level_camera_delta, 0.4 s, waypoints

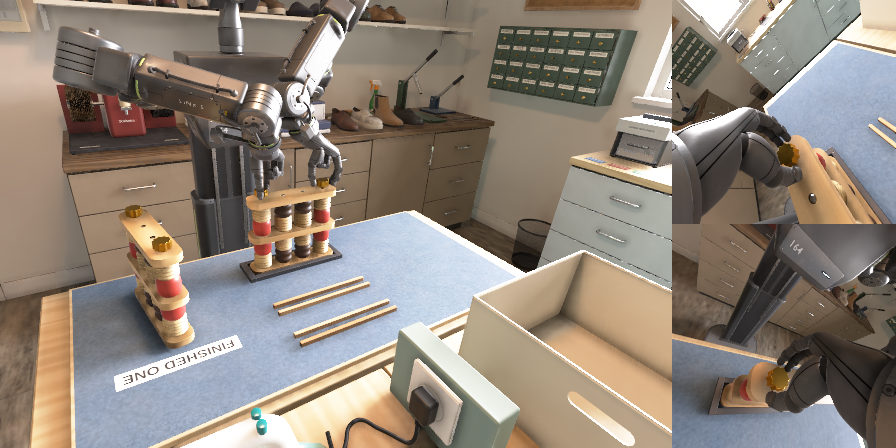R -142 314 771, 0 100 -6, -6 6 100, 36, tips 12 15 104, 20 64 105, 5 63 105, -9 34 56, -18 32 50. L -14 315 845, -6 100 -4, -83 -7 -55, 36, tips 12 -15 105, 20 -64 105, 5 -64 105, -9 -34 55, -18 -33 50. Base. Camera 526, 2 45 89, 100 -5 0

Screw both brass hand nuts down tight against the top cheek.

R499500499499484500499t500500500i500500500m500500500r500500500l501500499 L499500501500483500501t500500500m500500500l499500500 B500500500
